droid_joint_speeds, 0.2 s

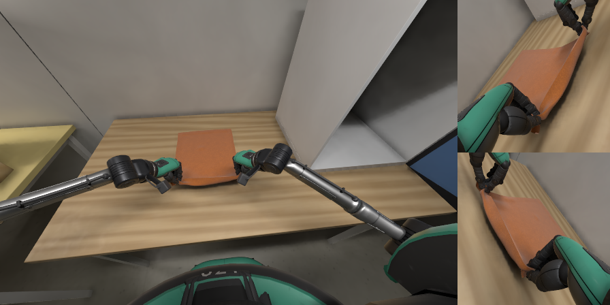R joints 20 41 -41 120 30 -64 20, 422 -87 879, 3 2 -100, 84 53 4, 0, tips 14 41 124, 21 51 126, 4 42 123, -13 47 122, -28 48 110. L joints 53 66 -79 121 40 -43 37, 420 153 872, 2 -2 -100, -85 53 -2, 0, tips 15 -44 124, 18 -57 127, 2 -49 126, -12 -47 122, -28 -49 109. Torso joints 321. Base. Head -6 46. Camera 103 -8 1374, 66 -7 -75, -10 -100 1

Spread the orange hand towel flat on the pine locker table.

[-0.30, 0.17, -0.10, 0.13, -0.08, 0.17, -0.05, 1.00, 0.000, 0.000, 0.000, 0.000, 0.000, 0.000, 0.000, 0.000, 0.000, 0.000, 0.000, 0.000, 0.000, 0.000, 0.000, -0.27, 0.14, -0.12, 0.16, -0.27, 0.15, 0.02, 1.00, 0.000, 0.000, 0.000, 0.000, 0.000, 0.000, 0.000, 0.000, 0.000, 0.000, 0.000, 0.000, 0.000, 0.000, 0.000, 0.000, 0.000, 0.000, 0.00, 0.00, 0.00]
